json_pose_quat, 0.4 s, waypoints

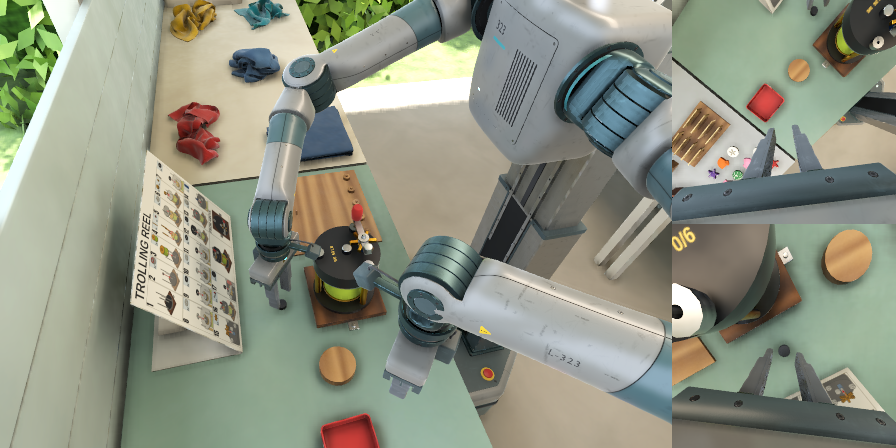R 606 107 43, 0 0 -100, 61 79 0, 41. L 453 431 265, 0 0 -100, -63 -77 0, 31. Base. Camera 626 639 874, -18 -65 -74, -97 23 3
{"right": {"position": [0.606, 0.107, 0.043], "rotation": [0.001, -0.324, -0.946, 0.000], "gripper": 0.041}, "left": {"position": [0.453, 0.431, 0.265], "rotation": [0.000, 0.942, -0.337, -0.001], "gripper": 0.031}, "base": [0.000, 0.000, 0.000]}

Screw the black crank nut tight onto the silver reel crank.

{"right": {"position": [0.606, 0.108, 0.011]}, "left": {"rotation": [-0.001, 0.942, -0.337, -0.001]}}
